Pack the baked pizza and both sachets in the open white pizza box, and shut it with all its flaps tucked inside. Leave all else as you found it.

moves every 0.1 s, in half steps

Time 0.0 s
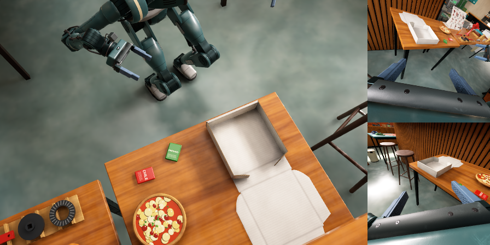C567 R455752411586532461471469410110e367785471 L563742477476546414403480516110e585782560

hold
B504500497
B513499490
B527497480
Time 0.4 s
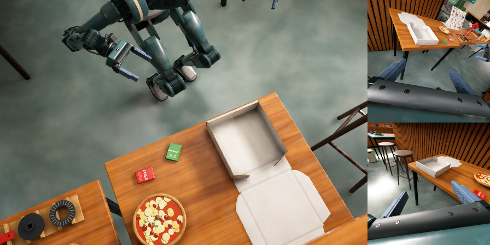C567 R455752410586532460469469410110e368785470 L563741474475546415404480518110e587782556

B540495470
B550493463
B556492457
B560492454
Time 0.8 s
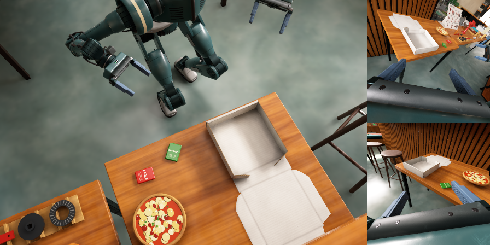C567 R453752394581532451460469414110e373785464 L568742447466546418406480528110e600782526

B562491453
B559492455
B554492459
B547494464
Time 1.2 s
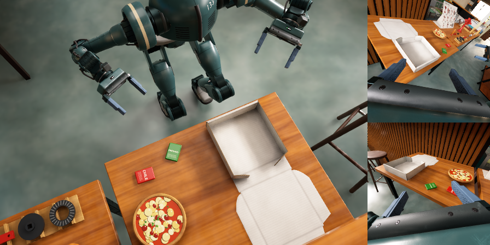C567 R448752373573532439448469421110e378785455 L569742408454546424411480542110e612782486

B536495472
B524497482
B511499492
hold
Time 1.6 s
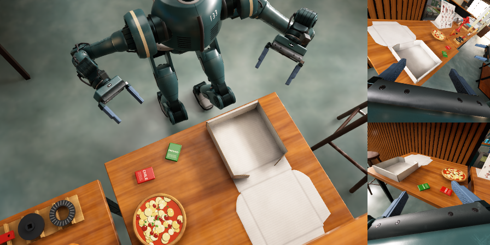C567 R446752366570532436444469423110e381785451 L568742395450546426413480546110e616782467

hold
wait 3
R500500500500500500487
hold
hold
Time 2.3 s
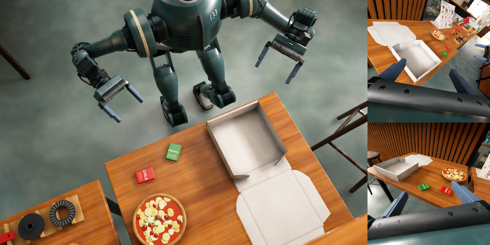C567 R446752367570532436444469423110e380785451 L568742396451546426413480546110e616782467

hold
hold
hold
R500500500500500500487 L501500498500500500485
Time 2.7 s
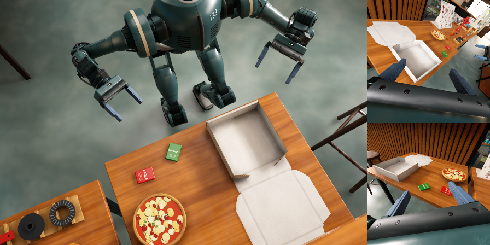C567 R446752367570532436444469423097e381785451 L568742396451546426413480546110e616782467

L519512474501494496500
R500500500500500500483 L540528446501484490472
L552538428502480486500
R500500500500500500483 L554538427502480486473
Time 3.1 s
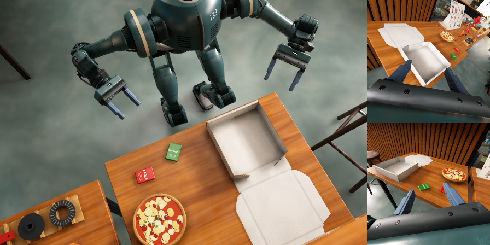C567 R446752367570532436444469423071e381785451 L574746388458549423409484539084e616781467

L556538429502478486500
R500500500500500500483 L560538431503476484489e495500484
L561540433503476484500e491502481
L558540434503478484500
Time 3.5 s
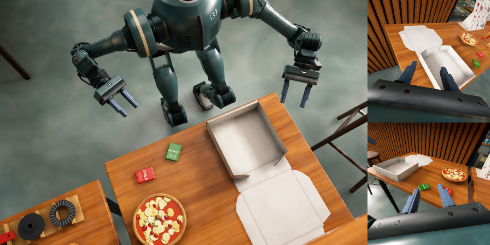C567 R446752367570532436444469423045e380785451 L588755371479555419402495522059e614781463

L539528456501484490500
L516510484
L503500499
hold
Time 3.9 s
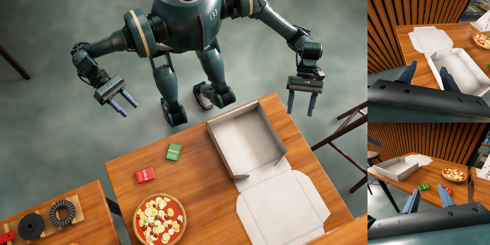C567 R446752367570532436444469423045e380785451 L593759365488556418401500515059e614781462

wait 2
R497498495497500501500
R495496490492500504500
R493494483486502506500
R490490478483502507500
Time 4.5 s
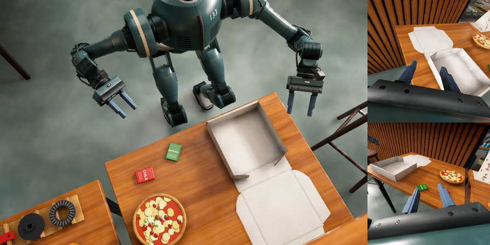C567 R445751365569530434444463425045e381786450 L593759365488556418401500515059e614781462

R488488473479504508500
R483486467475504513500
R478484462470506516500
R478482457467506519500
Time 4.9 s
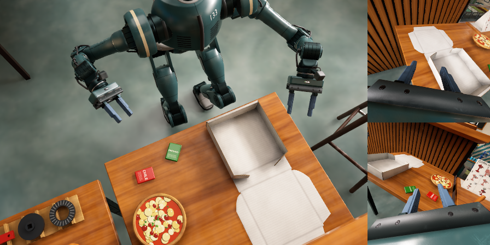C567 R441748358564523427447445436045e381786448 L593759365488556418401500515059e614781462

R475480454464508522500e506510481
R471478451460510527500e507510477
R470476449457510530500e505508477
R469474446454512534500e505508477
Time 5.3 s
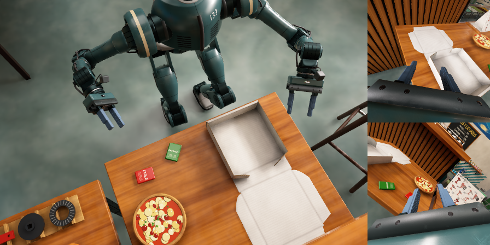C567 R435744347556512418457419459045e382788443 L593759365488556418401500515059e614781462

R467472446452516539500e506508475
R464470447450518545500e506506473
R462468446451520550500e507504471
R464466447450522553500e508504469
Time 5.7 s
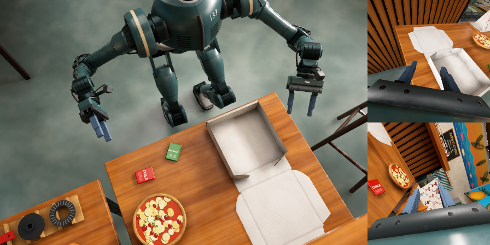C567 R428737335543496410485401497045e383789437 L593759365488556418401500515059e614781462

R467466450448524559500e508504469
R469466452449528564500e508504469
R472464456449530568500e508502467
R477462459449534574500e509500465
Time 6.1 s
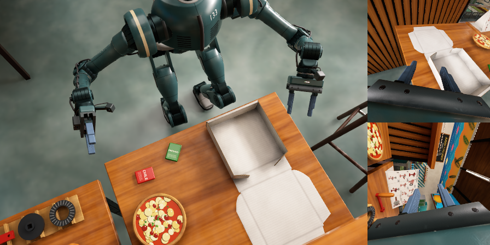C567 R422730326532480407528409530045e385790430 L593759365488556418401500515059e614781462

R482462463450536579500e509500465
R490462465450538581500e509498465
R497464470448542584500e509496465
R506464475449544589500e509496465
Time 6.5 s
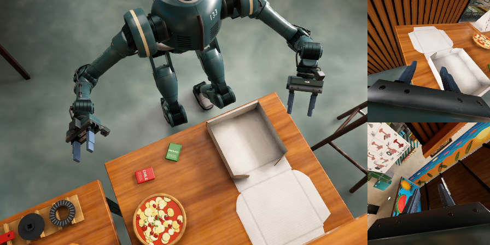C567 R419722318525461411581458541045e386789422 L593759365488556418401500515059e614781462

R515468478451546589500e509494465
R523470480450546591500e509492465
R531476482450548593500
R538482487447548595500
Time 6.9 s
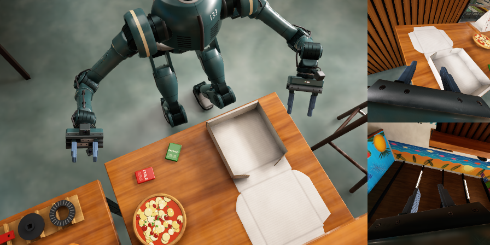C567 R423715313528446421594532511045e388787415 L593759365488556418401500515059e614781462

R548488488445548596500
R552496487445546594500
R556506488445546594500
R558514489443544593500e504482474
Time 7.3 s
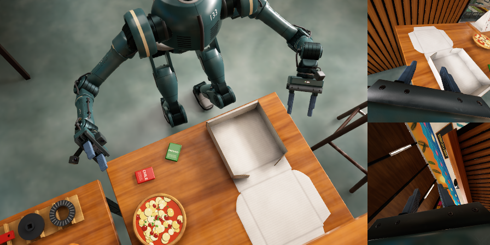C567 R435714310546441434536581453045e390784408 L593759365488556418401500515059e614781462

R561524488442540593500e501478475
R559534487440536592500e501478475
R555542486440532590500
R549548484441530588500
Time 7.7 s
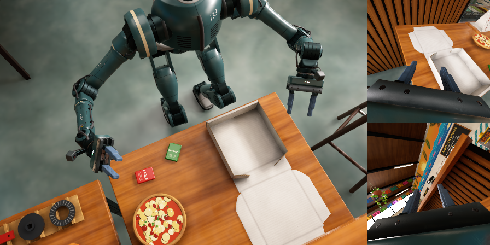C567 R448721307568453443468551420045e391780403 L593759365488556418401500515059e614781462

R543556484441526586500
R535564484444520585500
R526568483447514582500e498476485
R520570483448510578500e498476487
